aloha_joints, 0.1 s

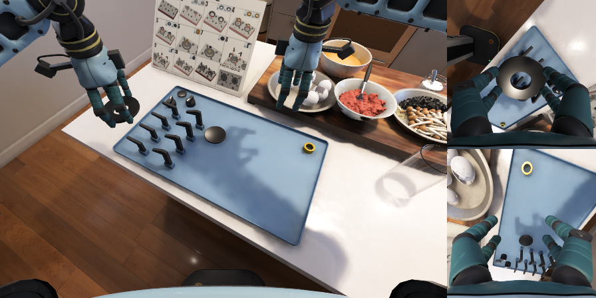R joints 116 34 -109 86 -69 87 59, 523 -153 198, 1 1 -100, -98 19 -1, 74, tips 19 -45 131, 19 45 131, -19 45 131, -19 -45 131. L joints 88 54 -71 103 -87 106 66, 470 239 198, 1 -2 -100, 96 28 1, 67, tips 19 40 130, 19 -42 131, -19 -42 131, -19 40 131. Torso joints 750. Base. Head 0 55. Camera 128 5 524, 57 0 -82, 0 -100 0
[1.542, 0.936, -1.236, 1.802, -1.520, 1.858, 1.155, 0.60, 0.019, 0.040, 0.130, 0.019, -0.042, 0.131, -0.019, -0.042, 0.131, -0.019, 0.040, 0.131, 2.024, 0.591, -1.906, 1.499, -1.201, 1.513, 1.031, 0.66, 0.019, -0.045, 0.131, 0.019, 0.045, 0.131, -0.019, 0.045, 0.131, -0.019, -0.045, 0.131, 0.750, 0.000, 0.000, 0.000, 0.001, 0.960]

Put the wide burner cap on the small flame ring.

[1.544, 0.932, -1.236, 1.802, -1.520, 1.860, 1.159, 0.46, 0.018, 0.009, 0.123, 0.022, 0.005, 0.117, -0.016, 0.005, 0.116, -0.016, -0.006, 0.116, 2.024, 0.597, -1.906, 1.503, -1.201, 1.512, 1.029, 0.66, 0.019, -0.045, 0.131, 0.019, 0.045, 0.131, -0.019, 0.045, 0.131, -0.019, -0.045, 0.131, 0.750, 0.002, 0.011, 0.006, 0.002, 0.960]
